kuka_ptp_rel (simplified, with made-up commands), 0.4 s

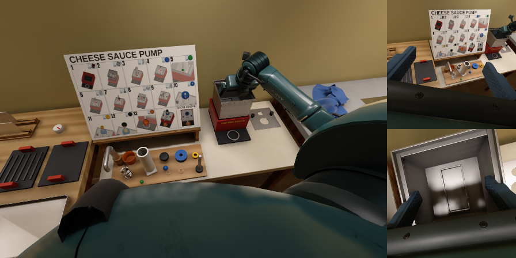R joints 21 47 -14 96 -143 79 30, 529 -416 178, 46 -12 -88, -27 -96 -1, 104. L joints 14 52 58 142 -70 98 7, 292 295 532, 72 -56 -40, -63 -78 -6, 110. Torso joints 481. Base. Head -25 52. Camera 98 -32 642, 56 -26 -79, -42 -91 0

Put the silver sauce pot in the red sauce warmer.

R: PTP_REL {A1 -0.51, A2 -0.42, A3 -0.36, A4 -0.74, A5 -0.55, A6 -1.19, A7 -0.04}
R: GRIP(107.0)
